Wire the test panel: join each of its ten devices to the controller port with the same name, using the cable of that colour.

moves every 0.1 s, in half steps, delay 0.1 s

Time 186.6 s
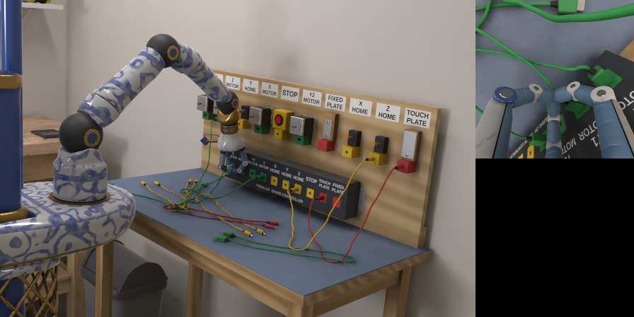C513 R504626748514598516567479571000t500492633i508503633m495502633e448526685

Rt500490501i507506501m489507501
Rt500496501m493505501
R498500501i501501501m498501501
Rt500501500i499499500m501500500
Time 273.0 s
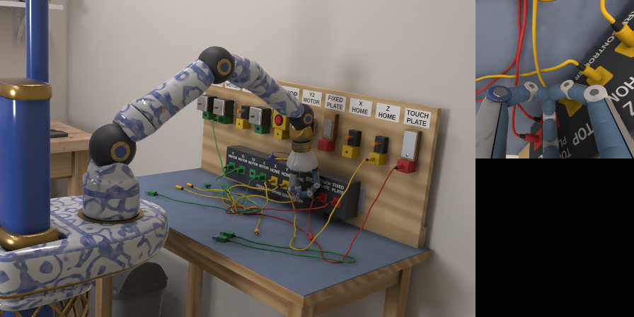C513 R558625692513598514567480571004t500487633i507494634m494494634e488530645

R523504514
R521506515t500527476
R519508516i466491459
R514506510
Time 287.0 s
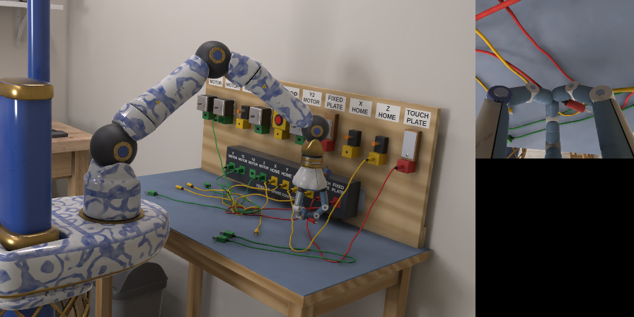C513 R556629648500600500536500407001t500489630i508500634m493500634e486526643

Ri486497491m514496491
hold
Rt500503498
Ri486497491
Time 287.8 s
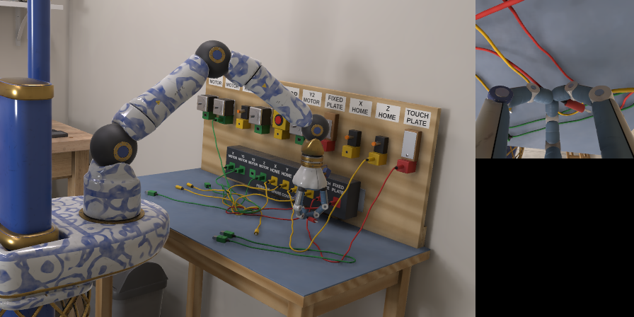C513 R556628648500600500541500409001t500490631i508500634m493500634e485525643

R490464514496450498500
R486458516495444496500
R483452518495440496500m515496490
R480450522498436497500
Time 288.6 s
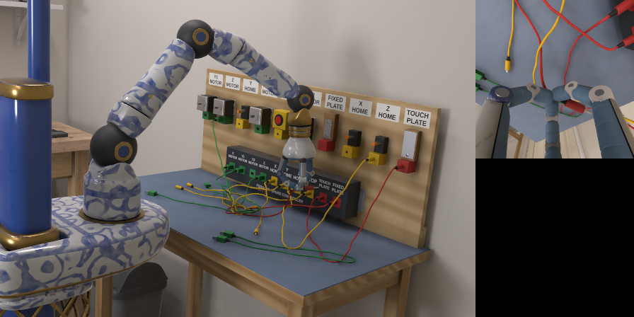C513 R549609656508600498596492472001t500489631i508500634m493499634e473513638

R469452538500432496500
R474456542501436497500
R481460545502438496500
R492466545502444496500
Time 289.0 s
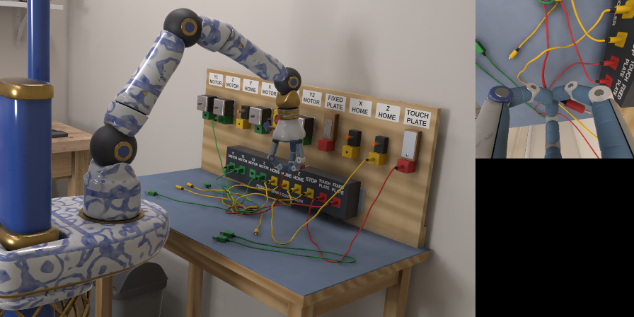C513 R544600663512599502598488516001t500489631i508500634m493499635e466507633

R505474542502448496500
R517484539502454496500
R524490532503464498500
R525494525502478499500t500505497
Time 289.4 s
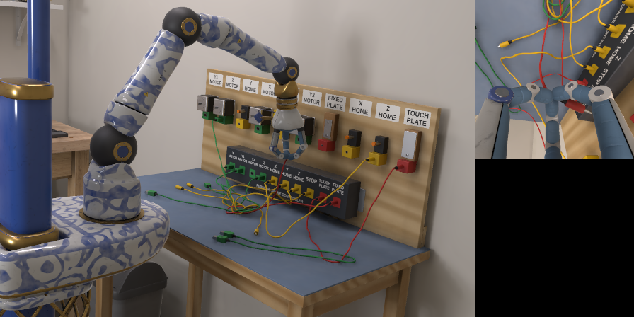C513 R544593674514599509581484557001t500489631i508500634m493499635e467507632

R519496519502490499500
R511498510
hold
hold
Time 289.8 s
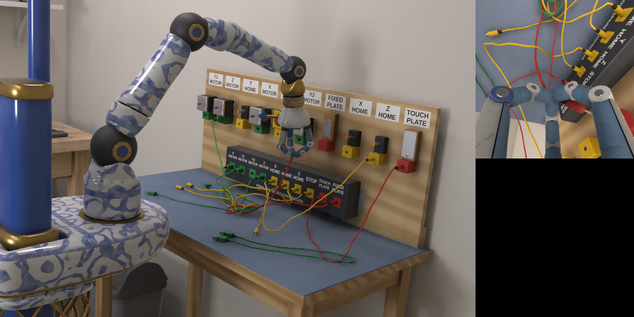C513 R548592678513599511574483565001t500490632i508500634m493499635e470510634

hold
hold
hold
R512500512
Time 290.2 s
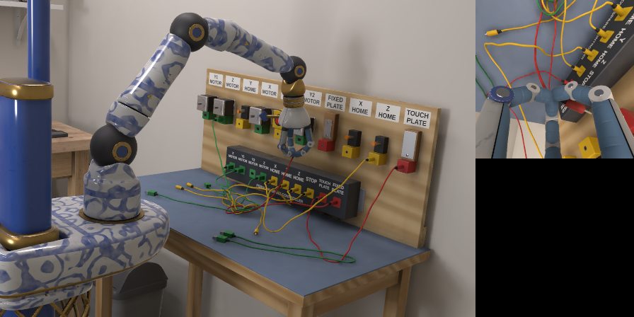C513 R548592678513598511574483565000t500490632i508500634m493499635e470510634

R527500525
R538500535498500504500
R541500536496502505500
R535500530496502505500
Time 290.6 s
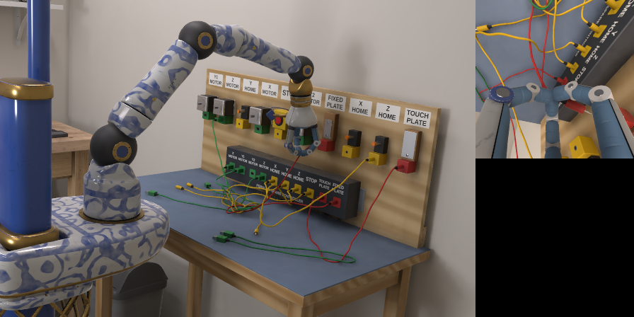C513 R554592683511599510575485565001t500490632i508500634m493499635e476515638

R525500522
R513500513498500501500
hold
hold
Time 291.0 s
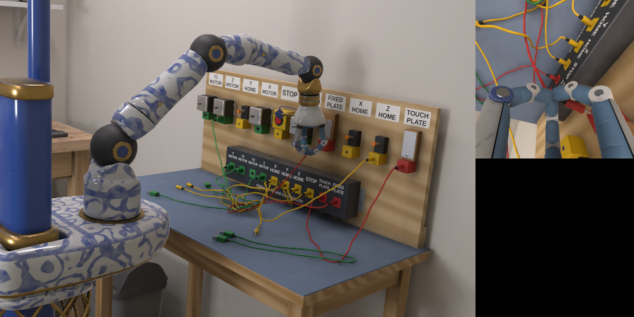C513 R559592688509599508575488565001t500490632i508500635m493499635e482522643

hold
hold
hold
R502498499
hold
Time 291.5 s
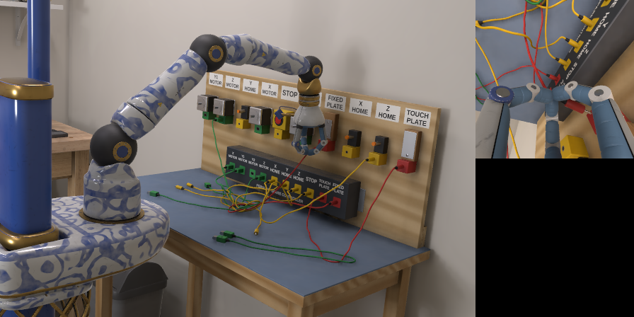C513 R558592687509599508575488565001t500490632i508500635m493499635e482522643

hold
hold
hold
hold
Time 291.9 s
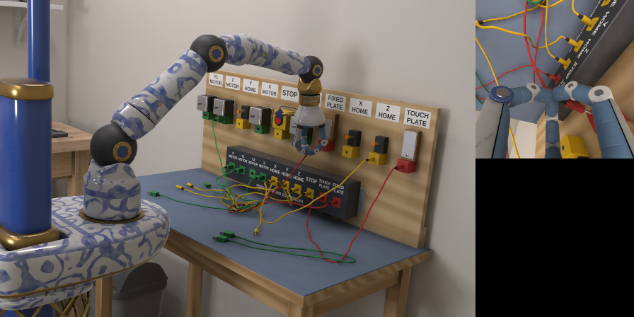C513 R559592687509599508575488564001t500490632i508500634m493499635e482522643

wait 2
R502498503
R504496507
R507496507
R507496507
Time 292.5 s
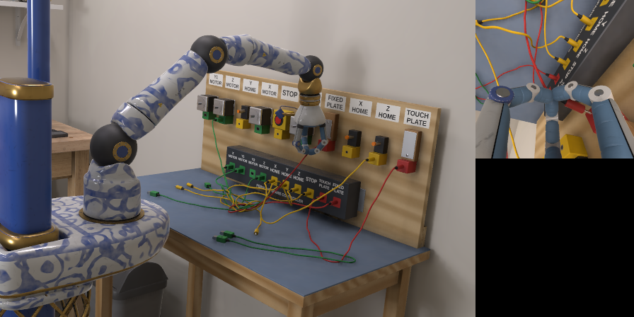C513 R559592688509599508575488565001t500490632i508500635m493499635e483523643

R508500505
R507502503
R506502501
R506502501
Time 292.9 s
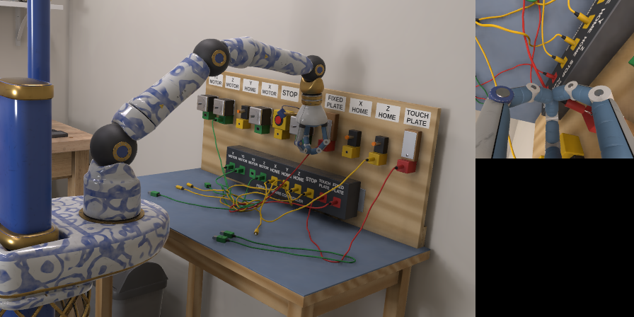C513 R561592689509599508575488565001t500490632i508500635m493499635e484525644

R506502501
R504500502
R503494505502494496500
R501490506507486493500
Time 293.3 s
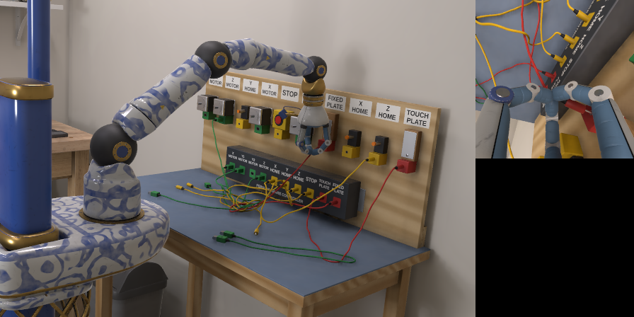C513 R562592689509599508575488565001t500490632i508500634m493499635e485526644

R499486506511484491500i486497491m514497491
R499486506510484489500i485497490m515497490
R499486506508482490500
R499488506509484492500
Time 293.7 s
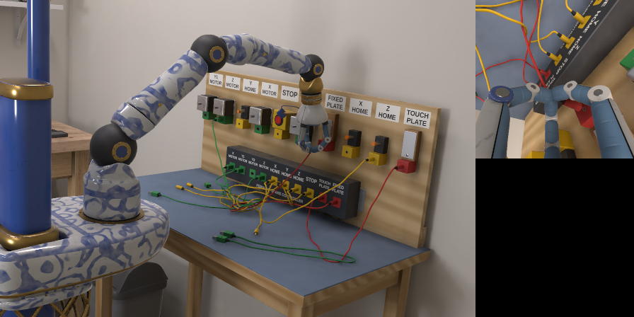C513 R562590690514598515567480571001t500489632i507499634m493498635e483522641

R500492504507490496500
hold
hold
hold
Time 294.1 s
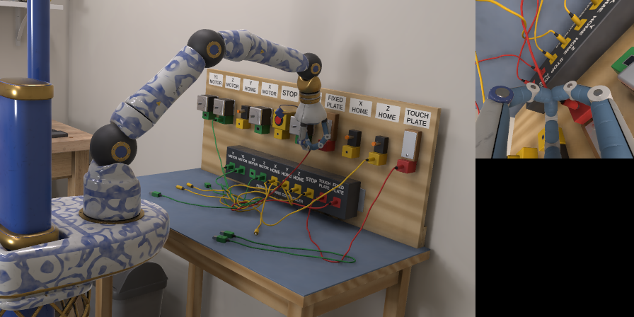C513 R561588691516597520561474575001t500489632i507499634m493498635e481519639

hold
hold
hold
hold
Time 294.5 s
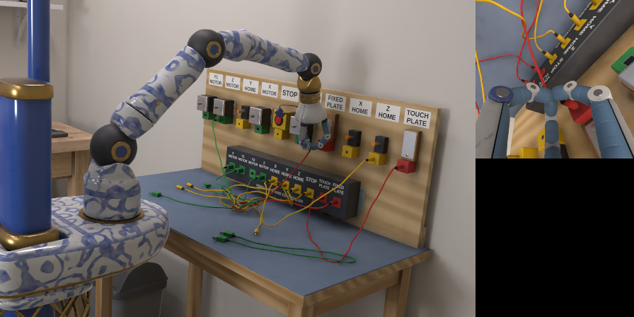C513 R561588691516597520561474575001t500489632i507499634m493498635e481519639

R506498506t500508494i482495486m519495486
R509498511t500515488i474490474m527490474
R511500514t500522479i467487459m533487458
R514502515t500523479i467487459m534487458
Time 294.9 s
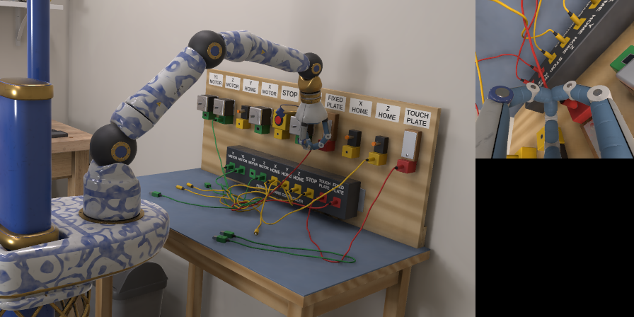C513 R562588692516597520561474575001t500489632i507498634m493497634e482520639

R516504514
R514506515
R515504517i467488460
R515502521t500524478
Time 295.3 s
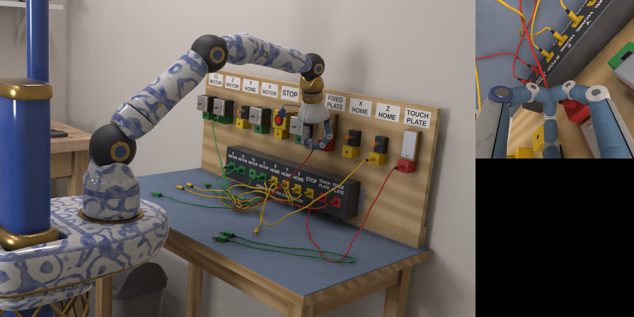C513 R563588693516597520561475575002t500489632i507496633m494496633e484523641

R517498520
R520498518
R522500517
R521502515m534491460
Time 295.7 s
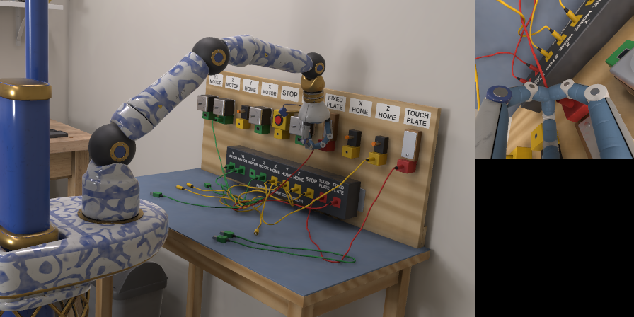C513 R564588694516597520561475575005t500487633i507494633m494494633e485524642

R520504518t500524480i468493466m532492464
R519506519t500522483i470494471m530493469
R513506513t500520485i472496475m528494473
R506504506t500518488i475498480m525496478
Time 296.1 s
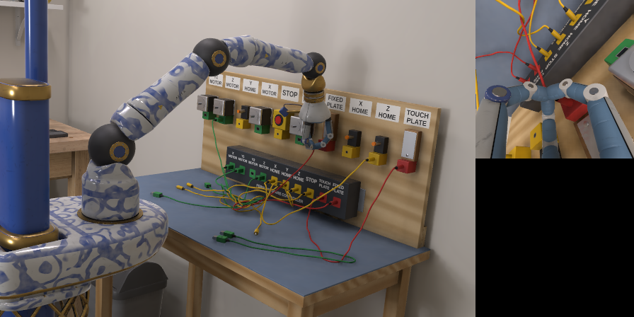C513 R564588694516597520561475575007t500486633i507492632m494493633e485525642

R501504502t500516490i477499483m523497481
R498504501t500513492i481500487m520499485
R499502503t500512493i481500488m519499486
Rt500513492i481499487m520498485
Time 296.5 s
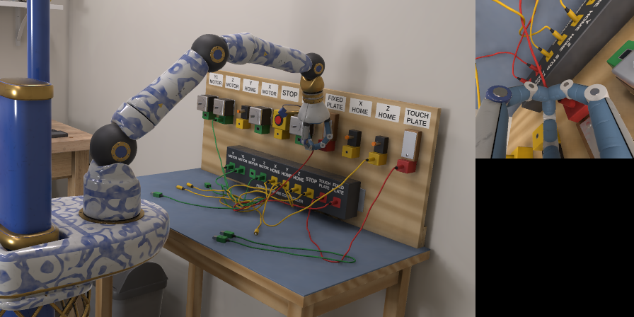C513 R564588693516597520561474575004t500487633i507494633m494495634e484522641

Ri480498486m520497484
Rt500513491i479498485m521496483
Ri479497484m522496482
Rt500514490i478497483
R500500504m523495481
R493500497t500515490i477496482m523495480
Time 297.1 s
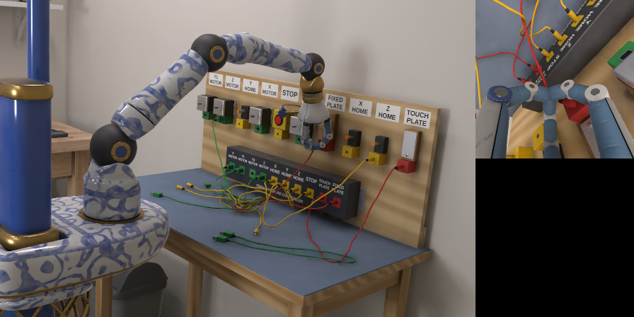C513 R563588693516597520561474575004t500487633i507494633m494495634e483522640

R488500491t500515489i477496481m524494479
R489500493t500515488i476495480m524493478
Rt500516488i475493479m525492477
Rt500516487i475493477m526491475
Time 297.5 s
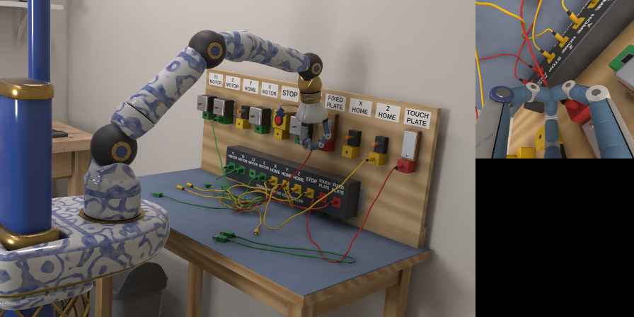C513 R562588692516597520561474575001t500489633i507497634m494498635e482520639

Ri474492477
Rm525489474
Rt500511490i481495483m518493482
R495500496t500502496i495503494m503502493
Rt500495498i506510498m492508497
Rt500494500i508511500m491509498
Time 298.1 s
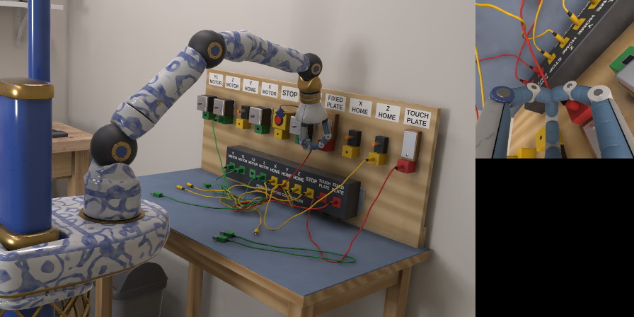C513 R562588692516597520561474575001t500490632i507499632m493500634e481520639

Ri509509501m492508500
Ri505504501m496505501
Rm499501500
Ri499500500m501500500
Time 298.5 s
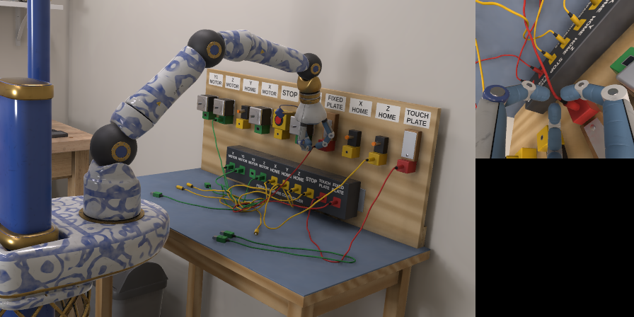C513 R561588692516597520561474575018t500484633i515509632m485509632e481519639

hold
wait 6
R490492492
R480482482
R467476469
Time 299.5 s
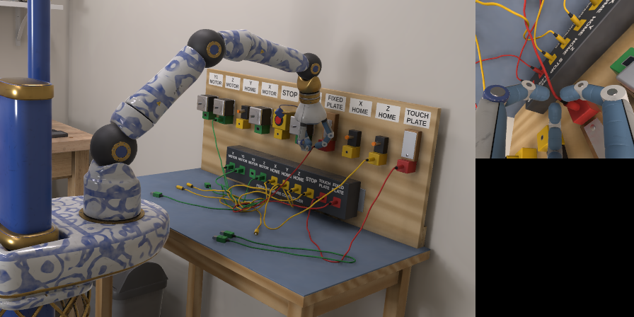C513 R561588691516597520561474575017t500484633i514509632m486509632e480518638

R457476461500502500500
R455478457498510501500
R455484457497522502500
R459490464498532504500
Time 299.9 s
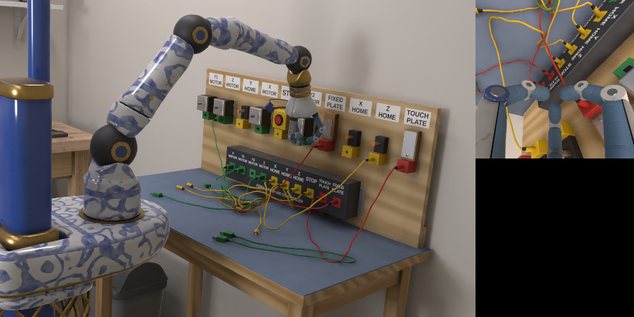C513 R552583683517597520563474573017t500484633i514509632m486509632e471510632

R461496468496542505500
R463504467496550505500
R465514470496554505500
R469524472497558507500
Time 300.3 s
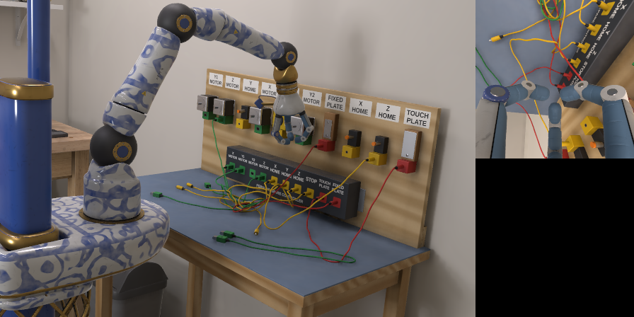C513 R544582676520597512582477552017t500484633i514509632m486509632e462504630

R474532476497562507500
R477540481497566507500
R482544485498568508500
R485546488500572507500
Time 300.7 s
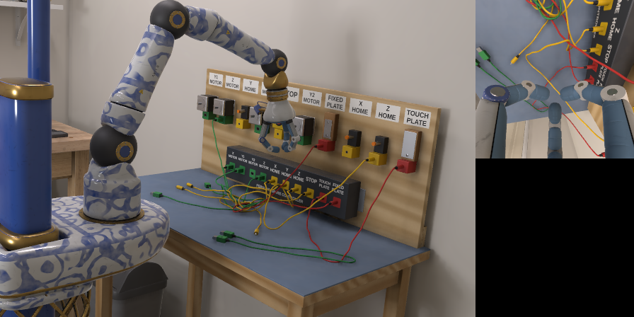C513 R538589670519598502598481510017t500484633i514509632m486509632e458503631

R489546490500572507500
R490548492502572508500e512518535
R493550493504572507500
R492548491503572505500
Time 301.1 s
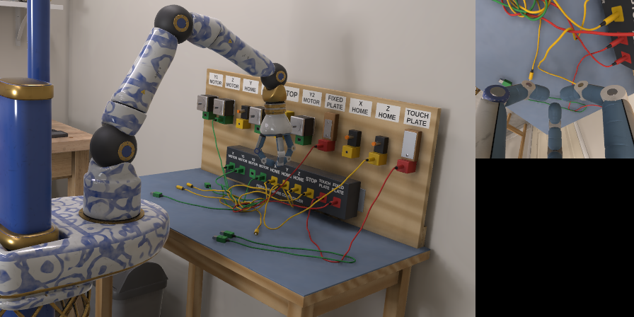C513 R535600668511599495590488458017t500484633i514509632m486509632e461506637

R489548490503572505500
R486548490505568504500
R487546487507566503500
R484544486507564503500
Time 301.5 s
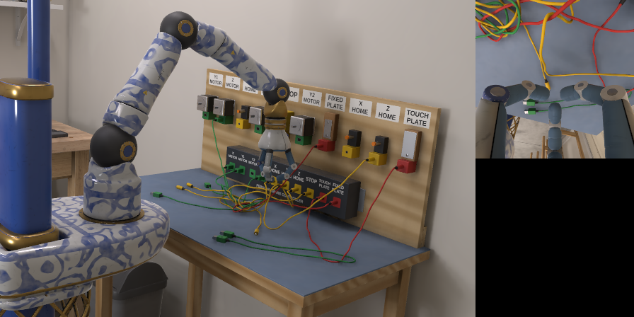C513 R532610666504600494556492418017t500484633i514509632m486509632e463510643

R483542484506560501500
R481538481504556500500
R478534480504552500500
R478528480506544501500
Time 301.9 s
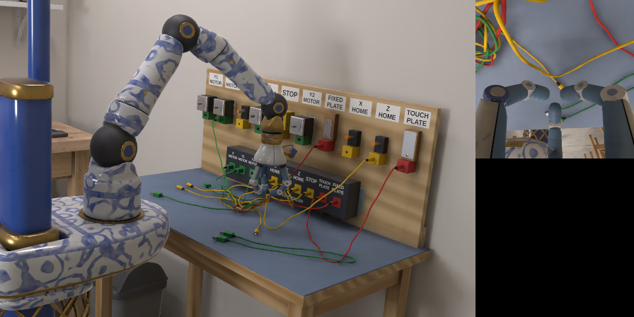C513 R529620662501600497514497401017t500484633i514509632m486509632e464511645

R478524480504536500500
R478518480502522499500
R481512484500510500500
R488506488
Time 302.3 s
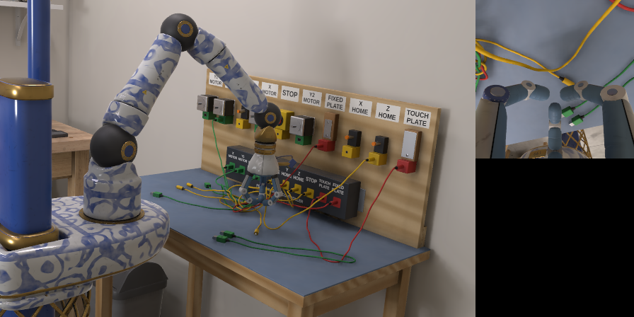C513 R525625659500600500489500401017t500484633i514509632m486509632e463511645

hold
R500500500
hold
hold
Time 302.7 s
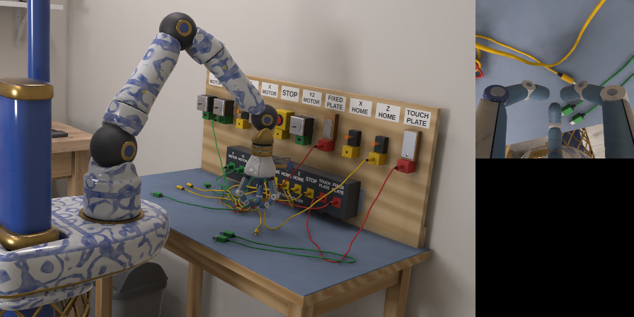C513 R523626657500600500486500401017t500484633i514509632m486509632e462510644

hold
R493508497
R488518496500498500500
R485526495500496500500
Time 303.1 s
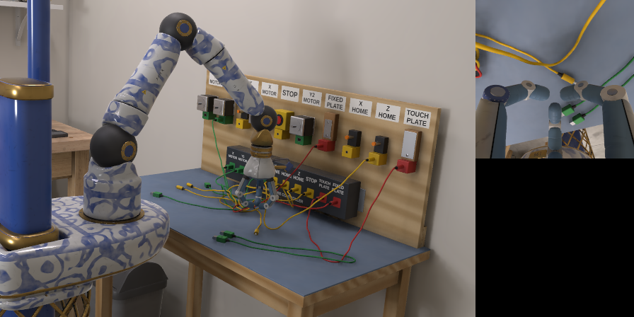C513 R522627657500600500487500401017t500484633i514509632m486509632e463510644

R488532496
R491542496500496500500
R497548499
R510540505500498500500
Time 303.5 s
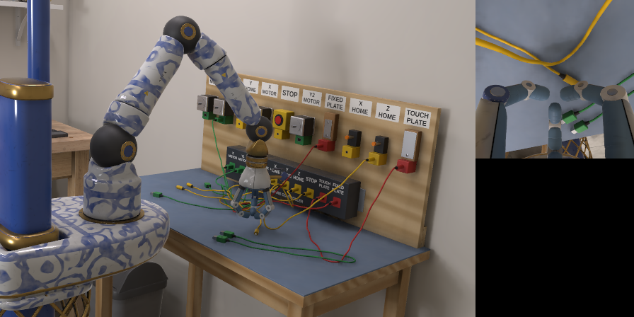C513 R520635656500600500489500401017t500484633i514509632m486509632e465512646

R523528511
R521524511502498499500
R514524508
R508520505
